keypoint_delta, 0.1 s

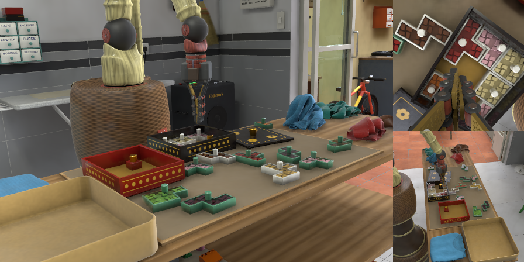R -5 267 1271, 0 100 1, -96 0 27, 0. Base. Camera 398, -1 24 97, 100 4 0

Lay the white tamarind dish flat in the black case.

R505501491525499494473499508
